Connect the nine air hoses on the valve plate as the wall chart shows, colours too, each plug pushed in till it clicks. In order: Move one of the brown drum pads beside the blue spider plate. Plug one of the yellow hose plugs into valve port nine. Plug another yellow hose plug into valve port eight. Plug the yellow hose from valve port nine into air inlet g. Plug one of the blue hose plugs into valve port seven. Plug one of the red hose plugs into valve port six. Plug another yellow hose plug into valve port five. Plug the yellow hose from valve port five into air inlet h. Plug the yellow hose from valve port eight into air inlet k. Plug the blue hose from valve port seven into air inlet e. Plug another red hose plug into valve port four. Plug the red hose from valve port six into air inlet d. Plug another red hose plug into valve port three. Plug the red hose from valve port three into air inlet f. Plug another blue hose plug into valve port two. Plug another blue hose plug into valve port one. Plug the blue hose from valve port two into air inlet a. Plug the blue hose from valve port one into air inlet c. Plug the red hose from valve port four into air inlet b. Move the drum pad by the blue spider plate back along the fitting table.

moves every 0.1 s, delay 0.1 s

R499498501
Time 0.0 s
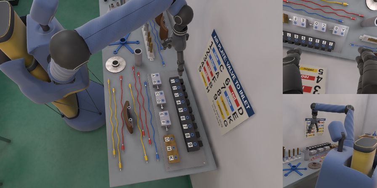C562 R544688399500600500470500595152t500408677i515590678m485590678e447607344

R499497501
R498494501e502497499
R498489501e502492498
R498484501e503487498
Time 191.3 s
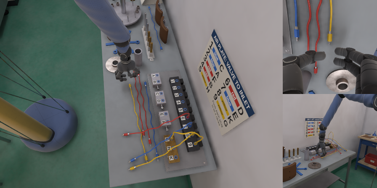C562 R480751412500600502402500478020t500478659i515521660m485521660e452563374

R500500499
R500500499
hold
R499499499
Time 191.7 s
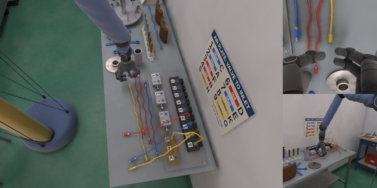C562 R480752412500600502402500478020t500478659i515521660m485521660e453564374

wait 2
R502503488
R505509476
R506512471
R505511473
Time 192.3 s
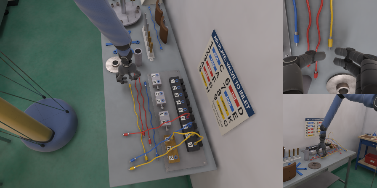C562 R481754407500600501402500478020t500478659i515521660m485521660e453565374

R504510480500501500500
R501509489
R498509495
R494509498500499500500
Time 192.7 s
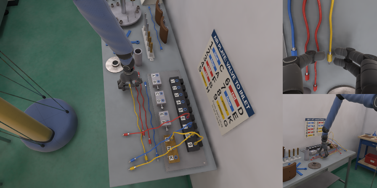C562 R483760398499600501402500479020t500478659i515521660m485521660e453568374

R490505498500496500500
R488500496500494499500
R491498497500496499500
hold
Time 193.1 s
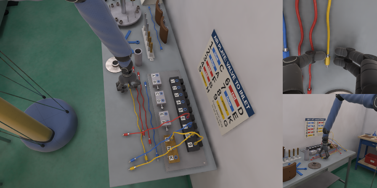C562 R480762398500600501403500474020t500478659i515521660m485521660e454570374

R502499500
R506500501
R504501501
R501502500
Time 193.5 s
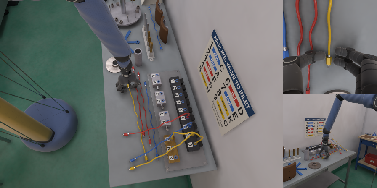C562 R481763398500600501404500473020t500478659i515521660m485521660e454570374

R499501499
Rt500499500
hold
hold
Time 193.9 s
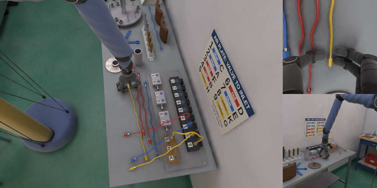C562 R481763398500600501404500473020t500479658i515521660m485520660e454571374

R498500499t500504500i500495500m500495500
R497499499
Rt500504500m500495500
Rt500504500i500495500m500495500
R498500499m500495500
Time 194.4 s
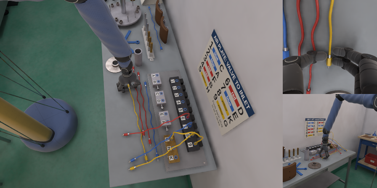C562 R481763398500600501404500473012t500482658i515516660m485516660e454571374

Rt500504500i500496500m500495500
Rt500498500i500495500m500501500
hold
Ri500495500
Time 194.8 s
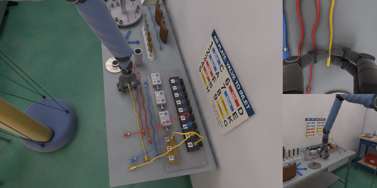C562 R481763398500600501404500473008t500482658i515510660m485514660e454571374

Ri500495500
hold
R499499500i500495500
R499497500t500502500i500499500m500499500
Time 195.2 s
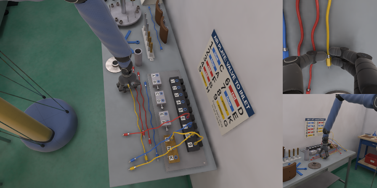C562 R481763398500600501404500473007t500481658i515506660m485515660e454571374

R499494500t500505499i500499499m500497499
R499489500i500499499
R499485499m500497499
R499481499t500504499i500497499m500497499
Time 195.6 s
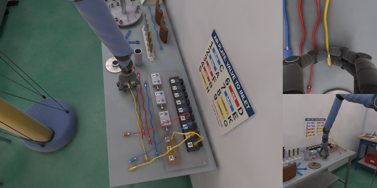C562 R481760398500600501404500473004t500484658i515506660m485513660e454569374

R498481500t500504498i500497498
R499487500t500505498i500496498m500496498
Ri500495498m500495498
Rt500505497i500495497
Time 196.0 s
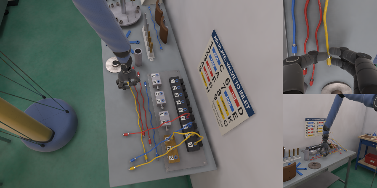C562 R481754398500600501404500473003t500484659i515506660m485513660e452563374

R499499499t500506497i500494497m500494498
Rt500507497
Rt500507496m500494497
R498498499t500508496i500493497m500493497
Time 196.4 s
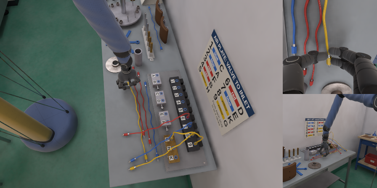C562 R481755398500600501404500473002t500484659i515505660m485513660e452563374

R498497499i500493496
Rt500509495m500492496
Rt500510495i500492495
Rt500510494m500491495
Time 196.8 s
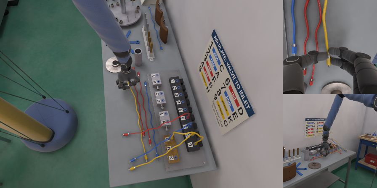C562 R481754398500600501404500473002t500485659i515505661m485512660e452562374

hold
R496491502m500491496
R491479506
R485472513500499498500e495483496
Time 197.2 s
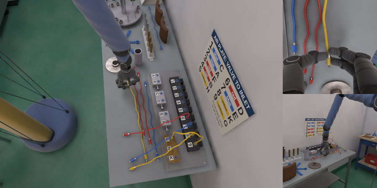C562 R480752398500600501404500473001t500485659i515505660m485512660e452561374

R477474521499499498500
R472479525498499497500
R469482526498499497500
R468482528498499497500
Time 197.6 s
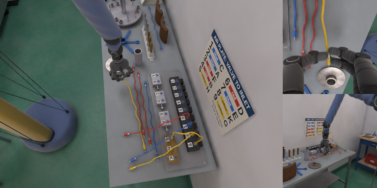C562 R470742408504600500404504471001t500485659i515505660m485512660e449552373

R468483529498498497500
R467483530498498497500
R467483532498499497500
R468483533499498497500
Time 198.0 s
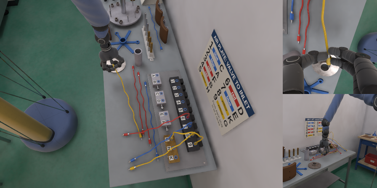C562 R456734421509600497405508469001t500485659i515505660m485512660e449550373

R470483535499497496500
R474484539499495494500
R479486543499493493500
R490488544500490492500
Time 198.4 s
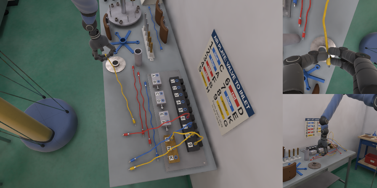C562 R444727441518598497409516462001t500485659i515504660m485512660e452559376

R505492543501488490500
R521493533501486487500
R535493516500486486500
R542492501499488485500
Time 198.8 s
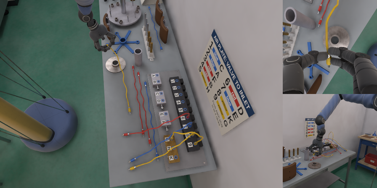C562 R450724454532595502420528447001t500485659i515504660m485512660e454568378

R545491490498489484500
R546491482497491484500
R545491478497492485500
R544491476497492486500
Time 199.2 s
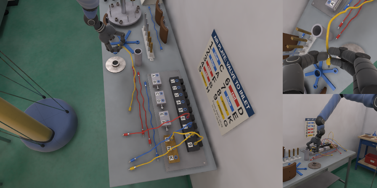C562 R471721450552585505437542434001t500485659i515504660m485512660e453563378

R544491473497493487500
R542492471496495487500
R541493470496495487500
R540495469495496488500
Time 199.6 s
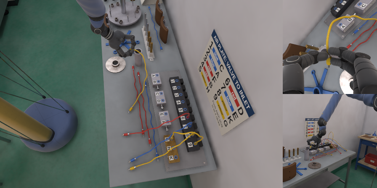C562 R490718439566574505452548426001t500485659i515504660m485512660e451555378

R541496467494497489500
R539498465493497490500
R538498464492498490500
R537500463492499490500
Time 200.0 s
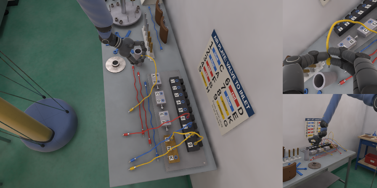C562 R508717425577564502464547419001t500485659i515504660m485512660e451552380

R535501463491500491500
R533503461490501492500
R532504461490502492500
R531505461490503493500
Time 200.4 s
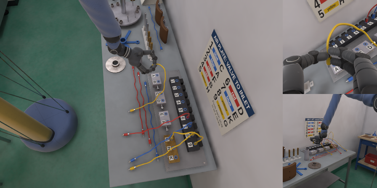C562 R524718409584554494469539414001t500485659i515504660m485512660e452556382

R530506460489504493500
R529507459489504493500
R529508459489504493500
R529509459489504493500
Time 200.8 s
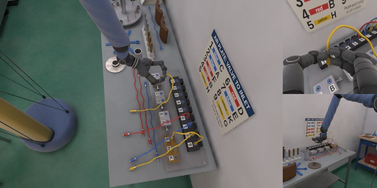C562 R538721392588543482468528410001t500485659i515504660m485512660e454565382

R528510460489504493500
R527511460489503492500
R526512461489502492500
R524515463489500491500
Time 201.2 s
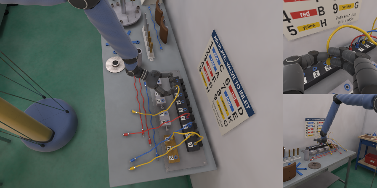C562 R551726374591530472466517408001t500485659i515504660m485512660e456580380

R520519466490498491500
R517521469491498491500
R517519473493497492500
R516515478495497495500
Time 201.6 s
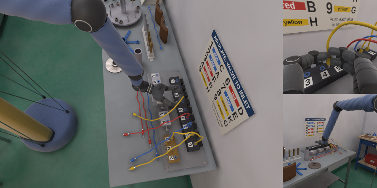C562 R561736359595513471470507405001t500485659i515504660m485512660e456604376

R516509483
R513504489500499499500
hold
hold
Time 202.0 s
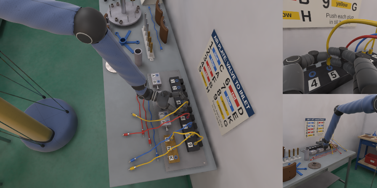C562 R567739354595510472471505404001t500485659i515504660m485512660e455610374

hold
hold
hold
R499499499499500500500
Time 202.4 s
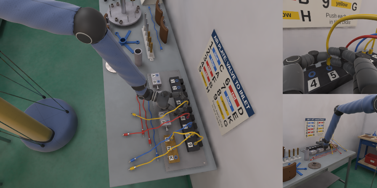C562 R567739354595510472471505404001t500485659i515504660m485512660e455610374

R499500499498500500500
R499501499
R500501499
R500501499
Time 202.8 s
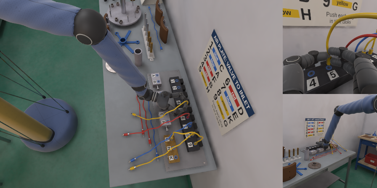C562 R567740354595509472471504404001t500485659i515504660m485512660e454612374

R500500499
R500500499
R499500499
hold
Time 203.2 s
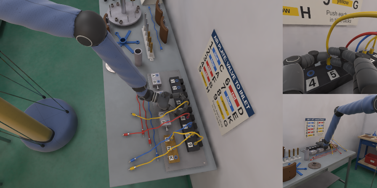C562 R568741354595509472471504404001t500485659i515504660m485512660e454613374

R499499499
R499500499
R498501499
hold
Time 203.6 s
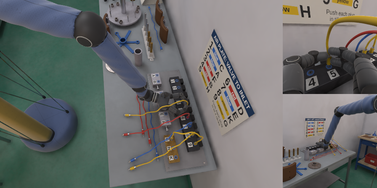C562 R568742354595509472471504404001t500485659i515504660m485512660e454614373

hold
hold
hold
hold
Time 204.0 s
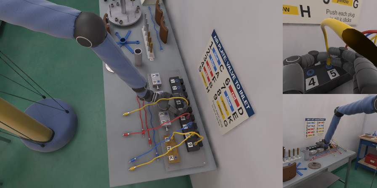C562 R568742354595509472471504404001t500485659i515504660m485512660e454614373

R498502499t500512493i500491495m500490495
R498504499t500518489i500486492m500485492
R497506499499500502500t500519488i500485491m500484491
R496508499t500519487i500485490
R495508499500500502500t500520487m500483491
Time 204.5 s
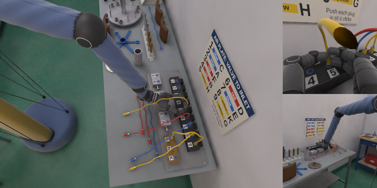C562 R568743354595510472471503404000t500485659i515503660m485512660e454615373

R495510499501500503500
R495509499i500485490
Rm500483490
hold
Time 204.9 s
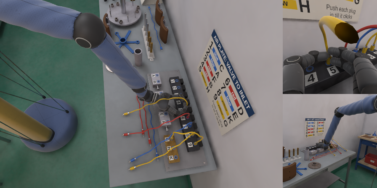C562 R567745354595512472471503404000t500485660i515503660m485511661e454616373

hold
R497501499500500499500
R499498500500500497500
R499497500
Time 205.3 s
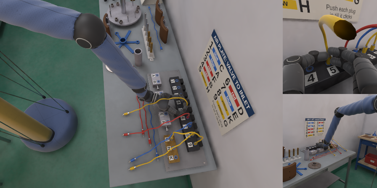C562 R567745354595511472471503404000t500485660i515503660m485512661e454616373

hold
R499498499500500499500t500514491i500493494m500489493
R498500499t500502496i500507498m500500497
Rt500494499i500516500m500508499
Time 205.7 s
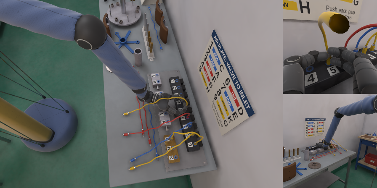C562 R567745354596509472471504404000t500485660i515504660m485512661e453617373

Rt500492500i500516500m500509500
Rt500492500i500514500m500509500
Rt500496500i500506500m500504500
R493497501t500499499i500501500m500502500
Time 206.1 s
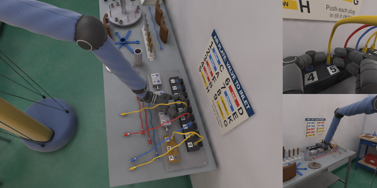C562 R567745354596509472471504404022t500477659i515522660m485521660e453617373

R486497503t500501500
R478495505500500503500
R472492507501501506500
R466486509503501510500
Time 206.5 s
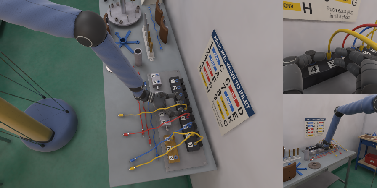C562 R560744356595512472472503404021t500478659i515521660m485521660e454613374

R465483509504500512500m500499500
R478487506503501508500
R492495502501501504500
hold
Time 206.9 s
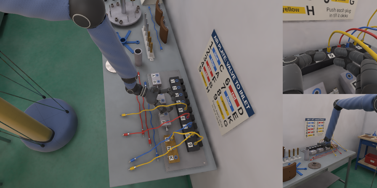C562 R549740359593526473471503404020t500478659i515521660m485520660e456596377

hold
hold
R498497500
hold
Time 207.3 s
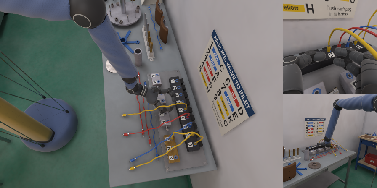C562 R549740359592527472471503404020t500478659i515521660m485520660e456596377

R499497501
hold
R499498500
hold
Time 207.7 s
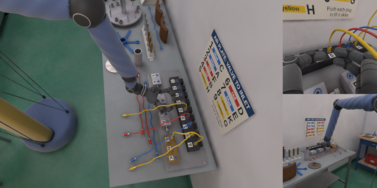C562 R549740359592526472471503404020t500478659i515521660m485520660e456595377

hold
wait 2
R499498500 B499500500
R500498500 B498501500
R500498501 B497501501
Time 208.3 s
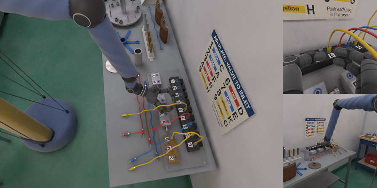C562 R549740359592526472471503404020t500478659i515521660m485520660e456595377

R500498502 B496501501
R501498502 B495502501
R502499502 B494502501
R502498503 B492502501
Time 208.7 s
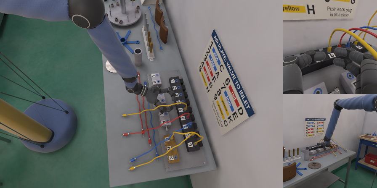C562 R550740359592526473471503404020t500478659i515521660m485520660e455595376

R502498504 B491502502
R502498504500501499500 B491503502
R503498504 B490503502
R503498505 B489503502
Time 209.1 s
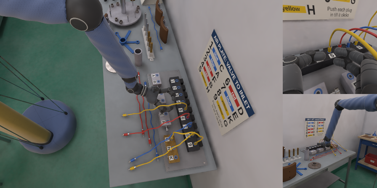C562 R550740359593526472471503404020t500478659i515521660m485520660e454596374

R504498506 B489504502
R504498506 B488504502
R504498507500501500500 B487504503
R504499507 B486504503
